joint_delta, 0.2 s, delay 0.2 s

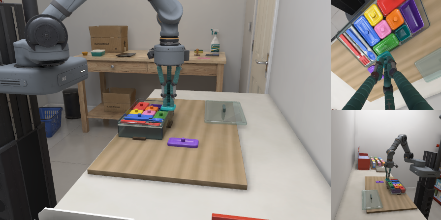R joints 43 -75 36 105 -12 46 12, 486 84 119, -1 -1 -100, -14 99 -1, 11. Torso joints 862. Base. Camera 644 -830 409, -17 93 -33, 98 18 0

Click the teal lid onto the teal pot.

R426503530451501517539489 B500500500
